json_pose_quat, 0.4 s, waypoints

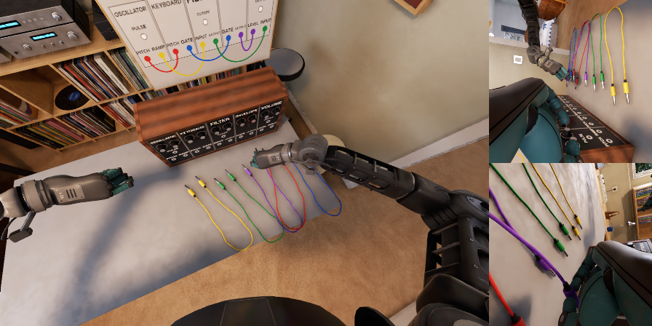R 473 -84 929, 57 22 -79, -36 93 0, 3, tips 18 34 106, 18 58 108, 6 45 63, -10 43 55. L 381 329 1078, 65 -10 -75, 14 99 -1, 14, tips 17 -27 107, 17 -67 108, 6 -43 75, -10 -40 66. Base. Head -5 68. Camera 216 -5 1516, 37 -3 -93, -8 -100 0
{"right": {"position": [0.473, -0.084, 0.929], "rotation": [0.318, -0.171, 0.931, 0.058], "gripper": 0.003, "thumb": [0.018, 0.034, 0.106], "index": [0.018, 0.058, 0.108], "middle": [0.006, 0.045, 0.063], "ring": [-0.010, 0.043, 0.055]}, "left": {"position": [0.381, 0.329, 1.078], "rotation": [0.352, 0.064, 0.933, -0.028], "gripper": 0.014, "thumb": [0.017, -0.027, 0.107], "index": [0.017, -0.067, 0.108], "middle": [0.006, -0.043, 0.075], "ring": [-0.010, -0.040, 0.066]}, "base": [0.000, 0.000, 0.000], "head": [-0.082, 1.188]}

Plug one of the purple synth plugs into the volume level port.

{"right": {"position": [0.537, -0.117, 0.933], "rotation": [0.300, -0.146, 0.942, 0.046], "gripper": 0.000, "thumb": [0.018, 0.038, 0.104], "index": [0.019, 0.053, 0.105], "middle": [0.006, 0.044, 0.063], "ring": [-0.010, 0.042, 0.056]}, "left": {"thumb": [0.017, -0.026, 0.107], "index": [0.018, -0.067, 0.108], "middle": [0.006, -0.043, 0.074]}}
